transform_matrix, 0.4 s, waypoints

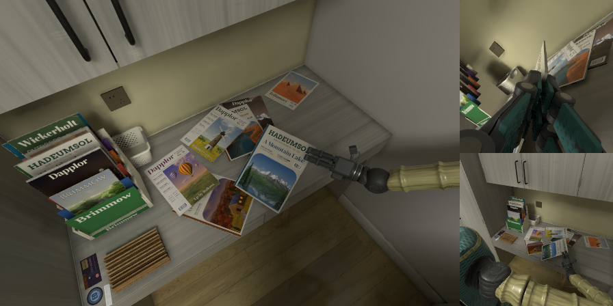R 674 -381 128, 85 52 -4, 22 -43 -88, 3. Base. Camera 340 66 909, 52 -20 -83, -46 -89 -7
matrix: 0.473 0.219 0.853 0.674 -0.740 -0.427 0.520 -0.381 0.479 -0.877 -0.040 0.128; gripper: 0.003
base: 0.000 0.000 0.000

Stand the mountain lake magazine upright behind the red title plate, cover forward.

matrix: 0.496 0.546 0.675 0.724 -0.396 -0.550 0.736 -0.354 0.773 -0.632 -0.056 0.207; gripper: 0.000
